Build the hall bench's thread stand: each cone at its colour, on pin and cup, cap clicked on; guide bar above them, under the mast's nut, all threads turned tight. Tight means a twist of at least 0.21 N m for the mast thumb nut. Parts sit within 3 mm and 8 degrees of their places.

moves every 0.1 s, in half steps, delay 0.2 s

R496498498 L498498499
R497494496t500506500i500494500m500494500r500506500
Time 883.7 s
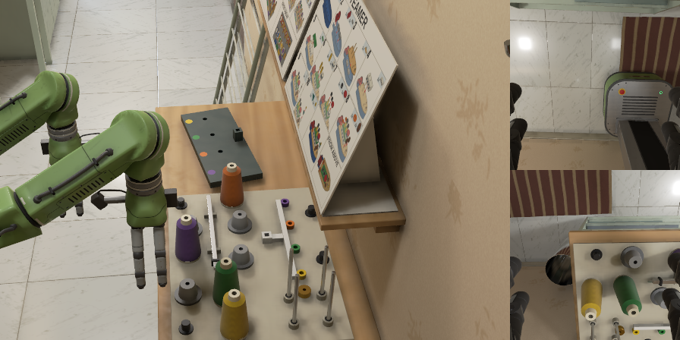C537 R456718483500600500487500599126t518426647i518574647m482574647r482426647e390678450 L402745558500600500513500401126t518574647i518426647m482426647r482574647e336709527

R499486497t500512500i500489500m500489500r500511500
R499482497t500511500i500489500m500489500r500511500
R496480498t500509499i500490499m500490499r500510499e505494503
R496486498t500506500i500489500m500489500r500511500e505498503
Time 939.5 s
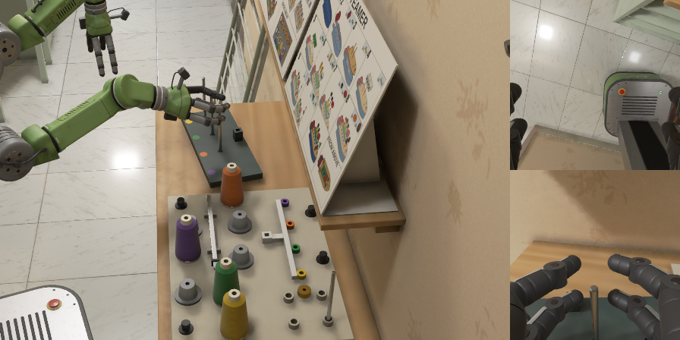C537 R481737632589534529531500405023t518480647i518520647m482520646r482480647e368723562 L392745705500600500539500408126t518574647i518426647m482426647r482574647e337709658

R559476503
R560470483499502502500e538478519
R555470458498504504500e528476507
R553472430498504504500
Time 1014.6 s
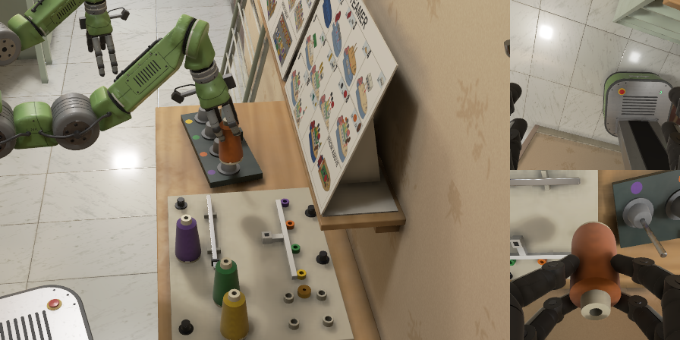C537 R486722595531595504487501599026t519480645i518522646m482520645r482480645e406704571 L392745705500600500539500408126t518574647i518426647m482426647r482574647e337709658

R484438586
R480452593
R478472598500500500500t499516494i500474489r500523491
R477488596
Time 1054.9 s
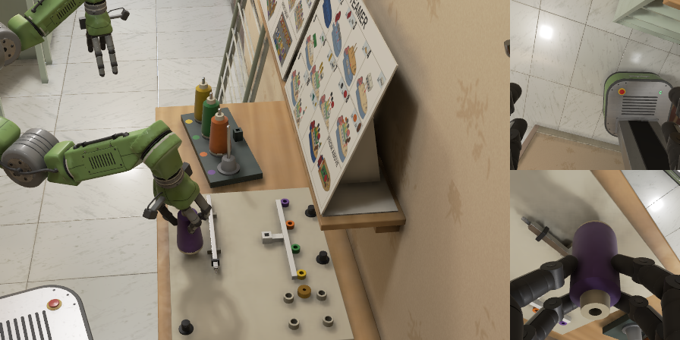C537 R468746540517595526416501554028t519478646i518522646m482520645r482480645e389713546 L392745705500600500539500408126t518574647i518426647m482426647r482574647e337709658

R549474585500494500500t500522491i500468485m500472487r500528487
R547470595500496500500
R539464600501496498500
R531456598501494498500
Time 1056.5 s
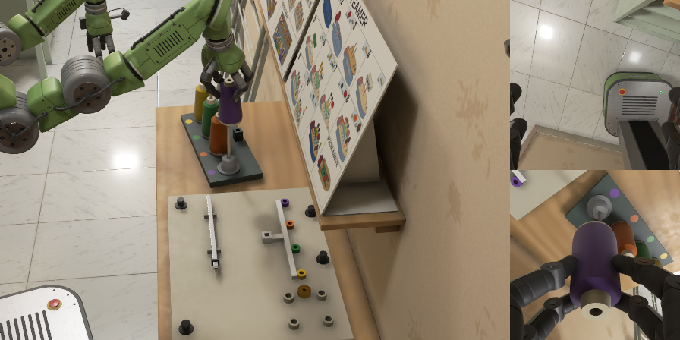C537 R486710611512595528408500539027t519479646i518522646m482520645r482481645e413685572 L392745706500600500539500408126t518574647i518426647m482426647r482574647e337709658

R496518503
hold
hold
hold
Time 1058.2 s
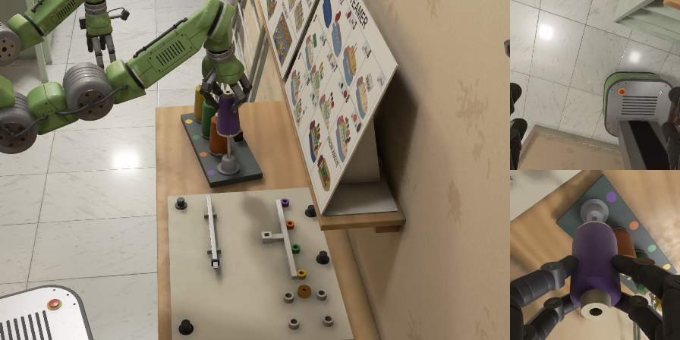C537 R486724613510597523408500538027t519479646i518522646m482520645r482481645e413694574 L392745705500600500539500408126t518574647i518426647m482426647r482574647e337709658

R496586498
R496576498
R496564498
R498544499
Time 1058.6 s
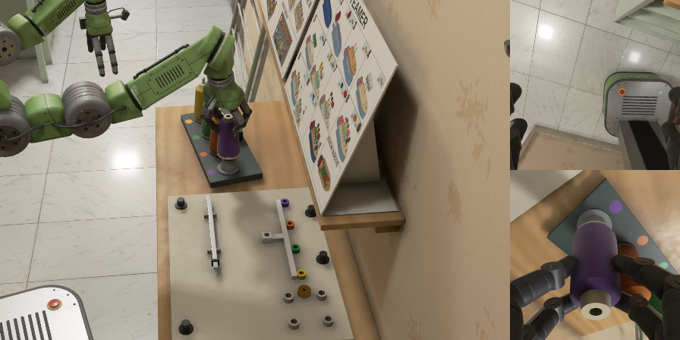C537 R486742613509597523407500538027t519479646i518522646m482520645r482481645e410705573 L392745705500600500539500408126t518574647i518426647m482426647r482574647e337709658

R498528499t500516494i501475490m501479492r501520493
R498512499t500506498i500491497m500493498r500507498
Rt500499500i500501500m500501500r500499500
Rt500499500m500501500
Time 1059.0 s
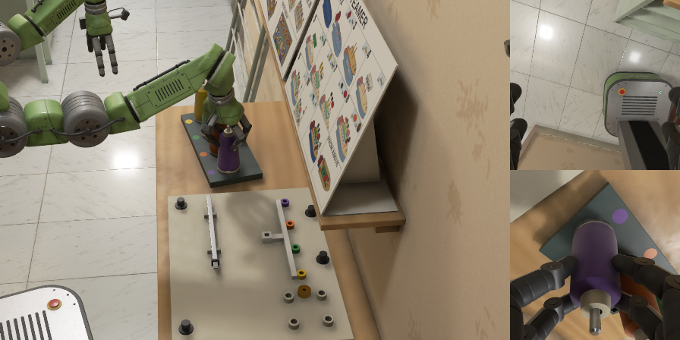C537 R486749613510597523408500538028t519478646i518522646m482521645r482480645e409708572 L392745705500600500539500408126t518574647i518426647m482426647r482574647e337709658

Rt500498500i500502500m500501500r500499500
Rt500498500i500502500m500502500r500499500
Rt500494500i500506500m500506500r500493500
Rt500489500i500511500m500513500r500486500
Rt500491500i500509500m500511501r500487501
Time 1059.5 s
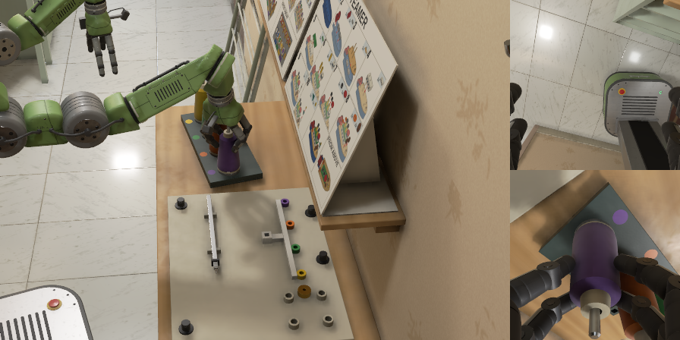C537 R486750613510597523408500538036t519474646i518526646m482525646r482477646e409708572 L392745705500600500539500408126t518574647i518426647m482426647r482574647e337709658

Rm500507501r500493501
hold
hold
hold
hold
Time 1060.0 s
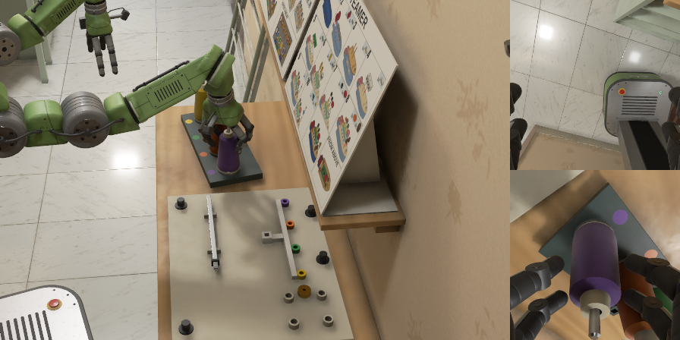C537 R486749613510597523408500538054t519465646i518535646m482535647r482465647e409708572 L392745705500600500539500408126t518574647i518426647m482426647r482574647e337709658

R497478496
R497456492
R496438487
R494436481
R494448463
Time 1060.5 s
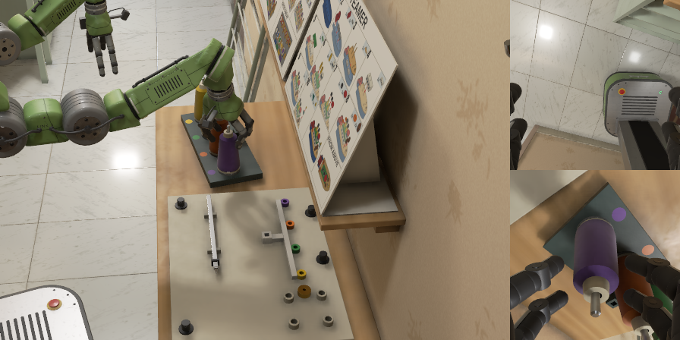C537 R486742611510597523408500538054t519465646i518535646m482535647r482465647e410705572 L392745705500600500539500408126t518574647i518426647m482426647r482574647e337709658

R496468445t500502501i500498500m500497500r500503500
R496492418t500508501i500492500m500492500r500508500
R496506397t500505500i500496500m500496500r500504500
R495516386t500510498i500485497m500485497r500515497
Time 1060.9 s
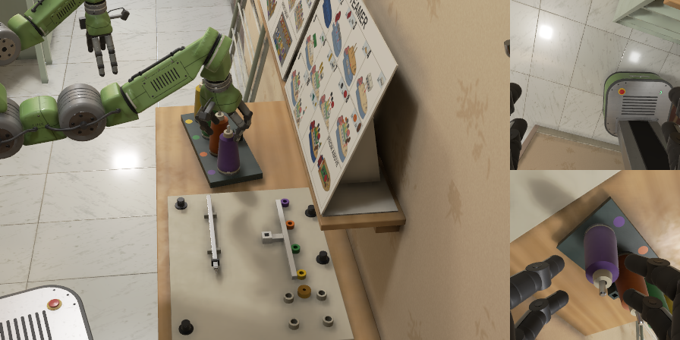C537 R485735601510597523408501538049t519468647i518533646m482533647r482468647e409702567 L392745706500600500539500408126t518574647i518426647m482426647r482574647e337709658

R494518383t500502500i500499500m500498500r500502500
R493518385t500504500i500496500m500496500r500504500
R489516383497500501500t500508499i500489498m500489498r500511498e495514457
R488512385t500521492i500470488m500470488r500530488e496512458
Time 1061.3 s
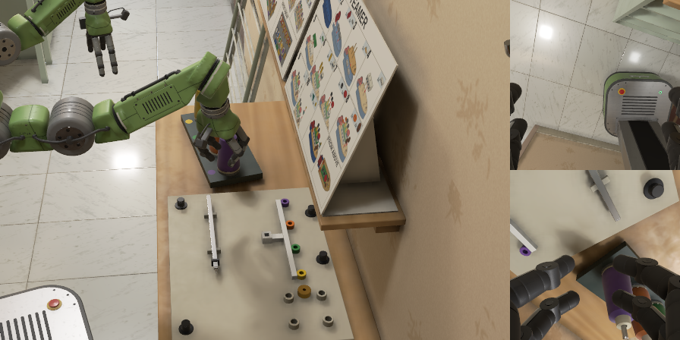C537 R484739577510597524408500538035t519474646i518526646m482525646r482475646e405705558 L392745705500600500539500408126t518574647i518426647m482426647r482574647e337709658

R486512386t499500500i500501500m500500501r500500501e492508458
R484512385t500493503i500510504m500510504r500489504e492504458
R481512386e495502457
R479512385e496500458
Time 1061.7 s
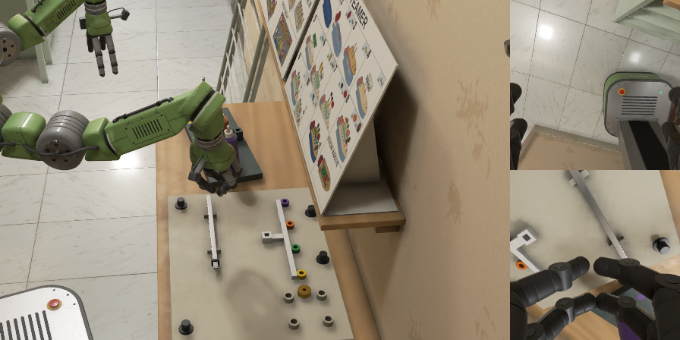C537 R482741553510597523407500538020t518481645i518516644m482516645r482484645e404707549 L392745705500600500539500408126t518574647i518426647m482426647r482574647e337709658

R479510386m500503500e499494457
R479510386r500499500
R479510386
R477512386
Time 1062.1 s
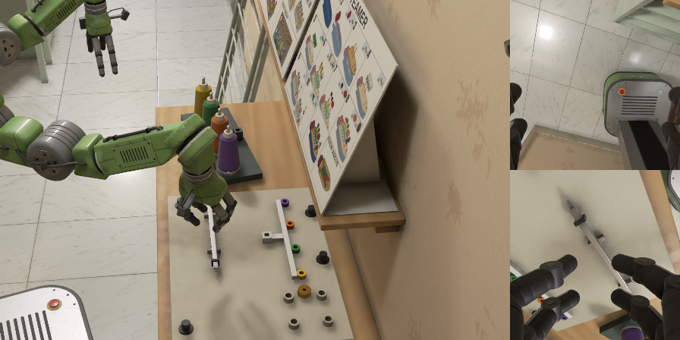C537 R478744529510597524407500538030t519477647i518523647m482523647r482477647e403706540 L392745705500600500539500408126t518574647i518426647m482426647r482574647e337709658

R479512386
R479514386497502501500
R479518391
R480524410
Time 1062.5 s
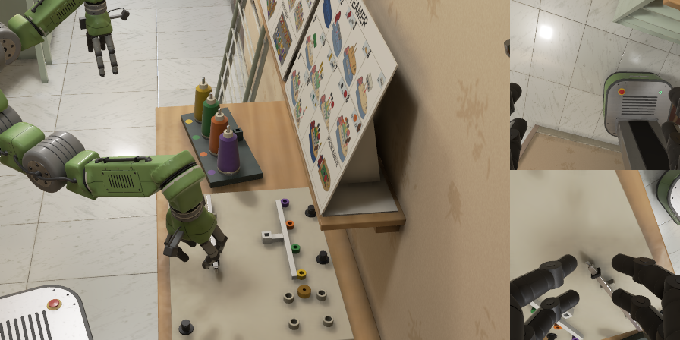C537 R474747505509597523408499538030t519477647i518523647m482524647r482476647e404706529 L392745705500600500539500408126t518574647i518426647m482426647r482574647e337709658

R485532432
R490538462
R494536481
R497522496
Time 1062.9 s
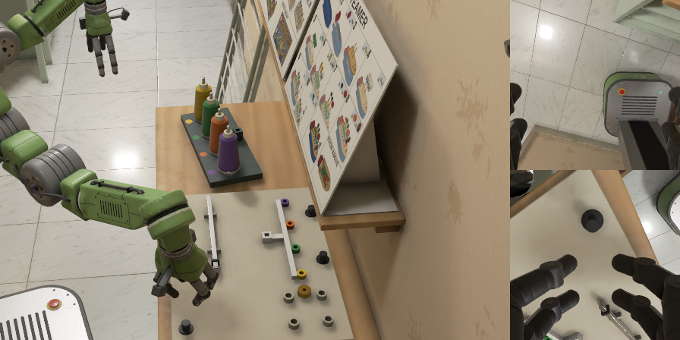C537 R471754489509597523408499538030t519477647i518523647m482524647r482476647e405707521 L392745705500600500539500408126t518574647i518426647m482426647r482574647e337709658

hold
hold
hold
R497498501
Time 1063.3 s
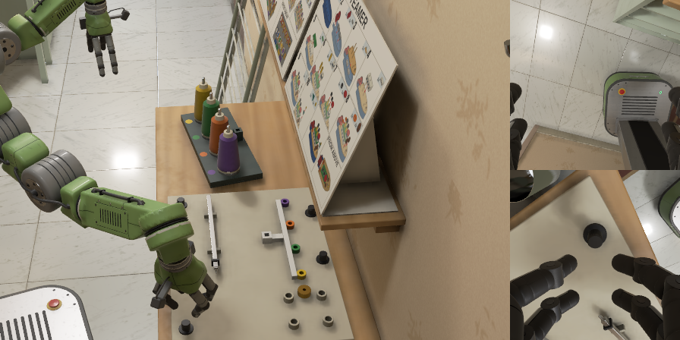C537 R471757489509597522408500539030t519477647i518523647m482524647r482476647e405709521 L392745705500600500539500408126t518574647i518426647m482426647r482574647e337709658

hold
R497508501
R496524503
R497538505501500498500
R498544504
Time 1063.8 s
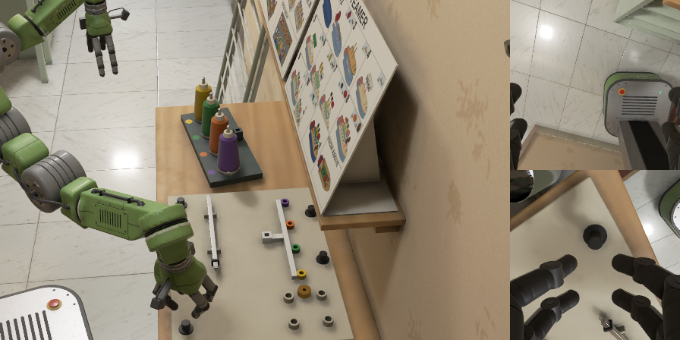C537 R471759489509597523408500539030t519477647i518523647m482524647r482476647e405711521 L392745705500600500539500408126t518574647i518426647m482426647r482574647e337709658

R497542501
R496532500
R497520501
hold
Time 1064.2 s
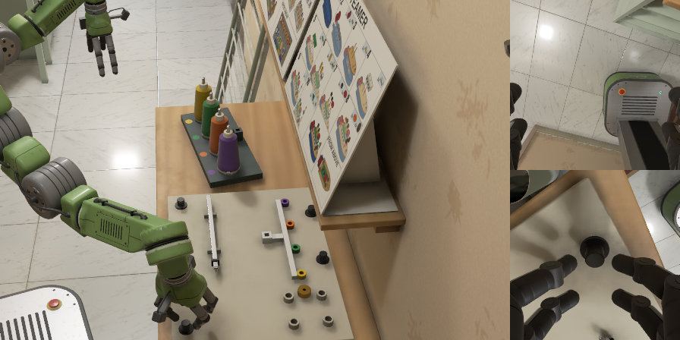C537 R471768489509597523408500538030t519477647i518523647m482524647r482476647e404715522 L392745705500600500539500408126t518574647i518426647m482426647r482574647e337709658

hold
hold
Rt500507500i500494500m500494500r500506500
Rt500512500i500489500m500489500r500512500
Rt500511500i500488500m500488500r500512500
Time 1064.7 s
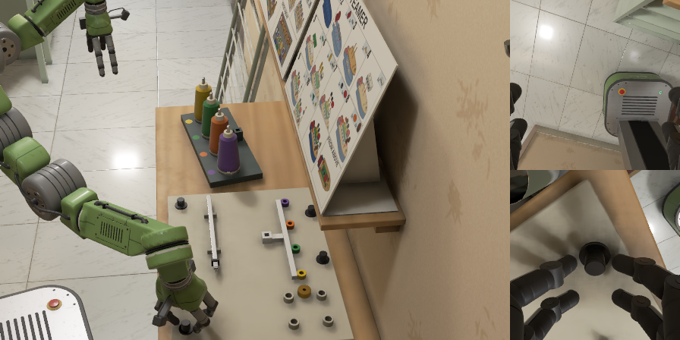C537 R471769489510597523408500539030t519477647i518523647m482524647r482477647e404716522 L392745705500600500539500408126t518574647i518426647m482426647r482574647e337709658

Ri500494500m500495500r500506500
Rt500503499i500497499r500502499
Rt500507497i500491496m500495497r500506497
Rt500511495i500484493m500488495r500512495
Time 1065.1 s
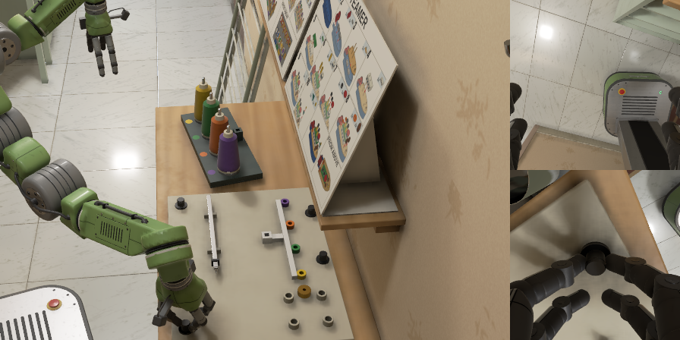C537 R471769489510597523408500539015t519486648i518516648m482513647r482487647e404715522 L392745705500600500539500408126t518574647i518426647m482426647r482574647e337709658

Rt500513494i500480491m500485493r500515493
hold
Rm500492496r500508496
hold
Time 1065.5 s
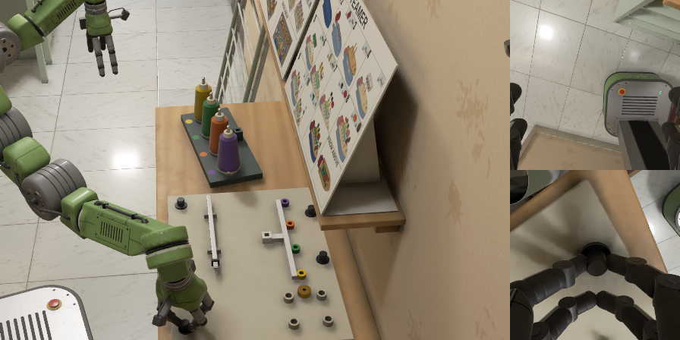C537 R471769489510597523408500539013t519488647i518517648m482507644r482495644e404715522 L392745705500600500539500408126t518574647i518426647m482426647r482574647e337709658

Rt500511495
hold
R497488501
R496470503
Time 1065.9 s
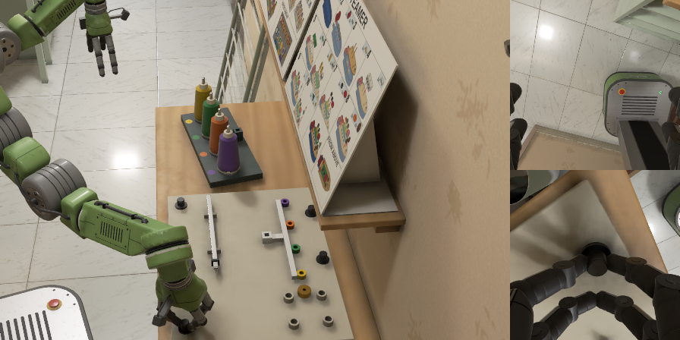C537 R471769489510597523408500539013t519488646i518517648m482506643r482495643e404715522 L392745705500600500539500408126t518574647i518426647m482426647r482574647e337709658

R498454513
R500450527
R502454550
R505464579
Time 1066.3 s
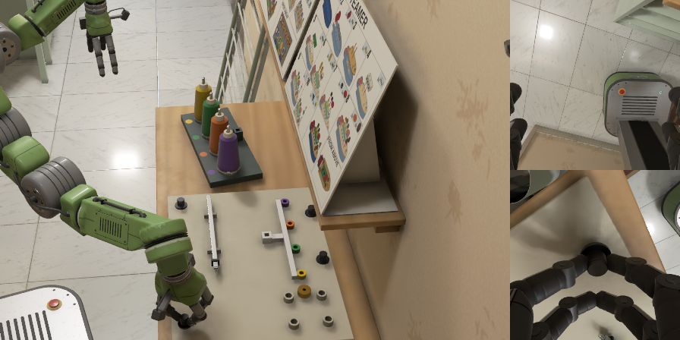C537 R471763491510597523408500539013t519488646i518517648m482506643r482495643e403713523 L392745705500600500539500408126t518574647i518426647m482426647r482574647e337709658

R506472599
R509476612
R510480614502498501500
R509482616
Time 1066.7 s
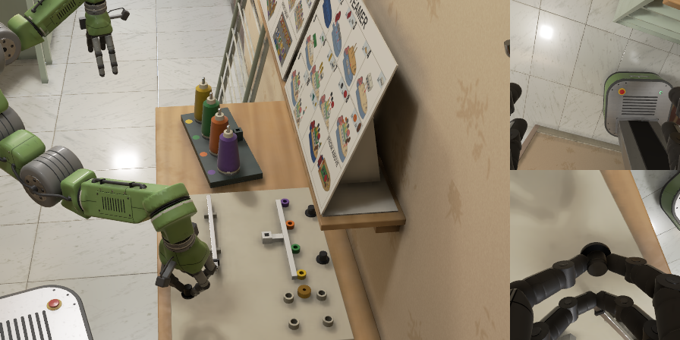C537 R472756507510597522408501539013t519488646i518517648m482506643r482495643e401713533 L392745705500600500539500408126t518574647i518426647m482426647r482574647e337709658

R507482615502498501500
R505480614
R504478616
R503476615e494498539
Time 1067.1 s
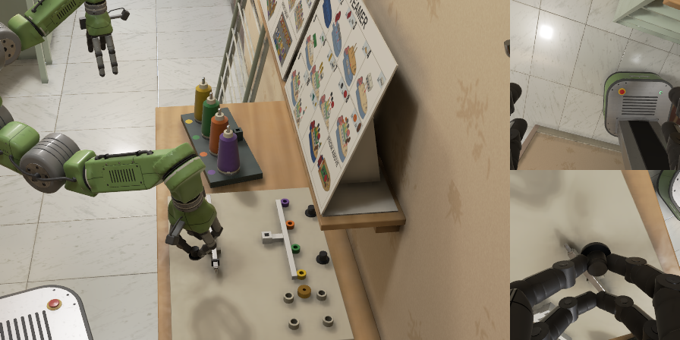C537 R474752531510597522407501538013t519488646i518517648m482506643r482495643e398712543 L392745705500600500539500408126t518574647i518426647m482426647r482574647e337709658

R501476614e499498538
R501476614t500510496
R499476614
R497474613
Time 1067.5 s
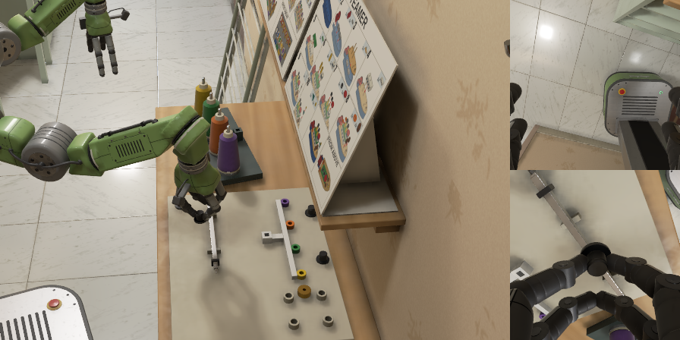C537 R475748554510597522407500538013t519488646i518517648m482506643r482495643e397712551 L392745705500600500539500408126t518574647i518426647m482426647r482574647e337709658

R497474613
R497474613
R496476612
R494476611i500479490
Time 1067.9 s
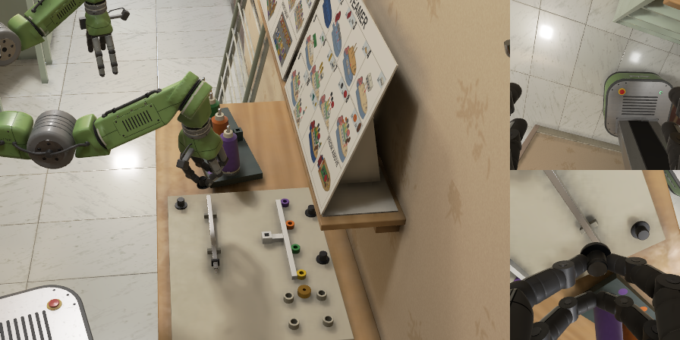C537 R475743578509597522407500538013t519488646i518517648m482506643r482495643e397709559 L392745705500600500539500408126t518574647i518426647m482426647r482574647e337709658

R494474611
R494474611
R494474611
R492474610
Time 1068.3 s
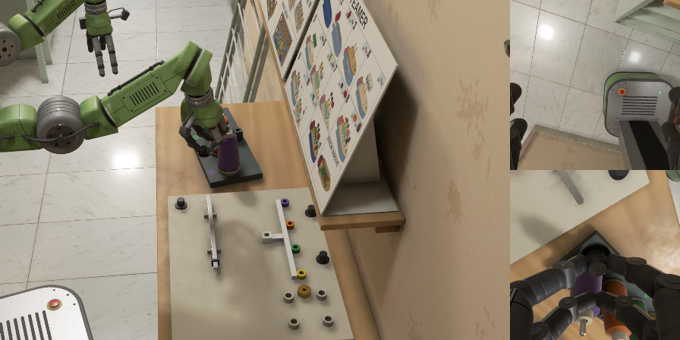C537 R474738601509597522407500538013t519488646i518516647m482506643r482495643e400705568 L392745705500600500539500408126t518574647i518426647m482426647r482574647e337709658

R492472610
R490472609
R490472609
R490470609
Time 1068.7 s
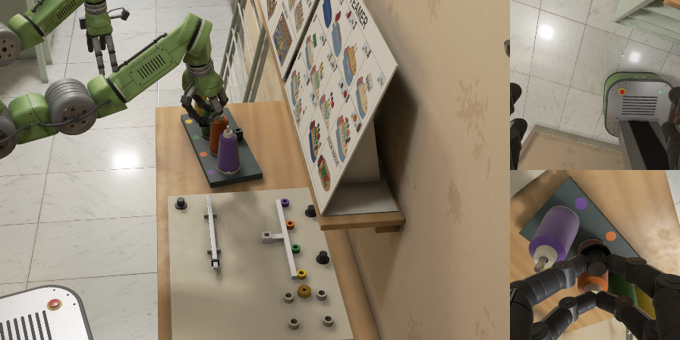C537 R473733625509597522407500538013t519488647i518516647m482506643r482495643e404699579 L392745705500600500539500408126t518574647i518426647m482426647r482574647e337709658

R490468609
R489468606e521466566
R489470606e518464567
R490476605e516460566
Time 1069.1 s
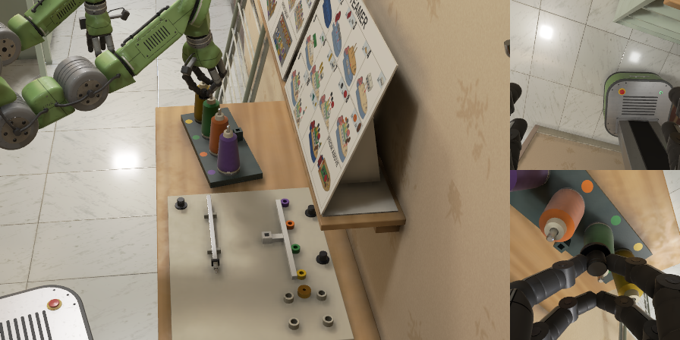C537 R471727648509597522407500538013t519488647i518516647m482506643r482495643e408691592 L392745706500600500539500408126t518574647i518426647m482426647r482574647e337709658

R492486592e513466558
R494504571
R496518543
R498528521
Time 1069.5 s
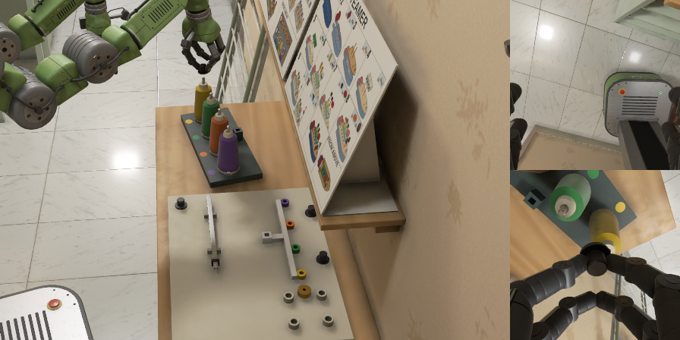C537 R469724669509597522407500538013t519488647i518516647m482506643r482495643e411684604 L392745706500600500539500408126t518574647i518426647m482426647r482574647e337709658

R500526504
R499516497
hold
hold
